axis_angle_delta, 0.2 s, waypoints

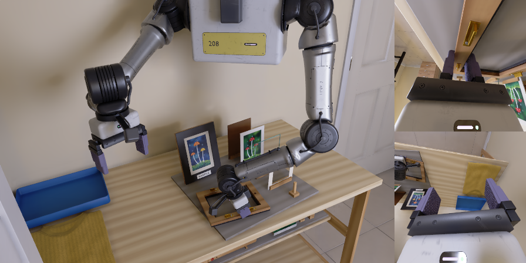R 590 -124 479, 2 3 -100, 90 -44 1, 94. L 218 67 41, -22 27 -94, -78 -62 0, 25. Base. Camera 1076 270 854, -81 -34 -47, -36 93 -7

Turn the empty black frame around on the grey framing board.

right position: 0.0 0.0 0.0
left position: -1.2 0.8 0.1; rotation: 0.00 0.00 1.00 11.5; gripper: 0.1
base: 0.0 0.0 0.0
